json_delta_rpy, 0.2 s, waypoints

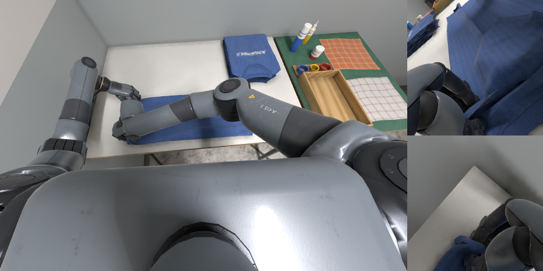R 353 334 17, 0 -2 -100, -3 100 -2, 2, tips 17 41 121, 25 59 123, 6 61 124, -13 57 121. L 552 344 18, 1 -6 -100, -9 99 -6, 1, tips 17 -42 121, 25 -59 124, 6 -60 124, -13 -57 121. Base. Head -3 69. Camera 105 -4 630, 36 -2 -93, -6 -100 0

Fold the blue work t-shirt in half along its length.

{"right": {"position": {"x": 0.9, "y": -0.5, "z": -2.8}, "rotation": {"roll": -0.1, "pitch": 0.0, "yaw": 0.0}, "grip": 0.01, "thumb": {"thumb_x": 4.0, "thumb_y": 26.2, "thumb_z": -13.7}, "index": {"index_x": -1.0, "index_y": -17.0, "index_z": -7.0}, "middle": {"middle_x": 0.0, "middle_y": -10.0, "middle_z": -4.0}, "ring": {"ring_x": 0.1, "ring_y": -1.6, "ring_z": -0.9}}, "left": {"position": {"x": -0.2, "y": 0.7, "z": -2.7}, "rotation": {"roll": 0.1, "pitch": 0.2, "yaw": 0.0}, "grip": 0.00, "thumb": {"thumb_x": 4.9, "thumb_y": -28.2, "thumb_z": -13.9}, "index": {"index_x": -1.0, "index_y": 17.5, "index_z": -7.5}, "middle": {"middle_x": 0.0, "middle_y": 9.5, "middle_z": -3.5}, "ring": {"ring_x": 0.0, "ring_y": 2.2, "ring_z": 0.0}}}
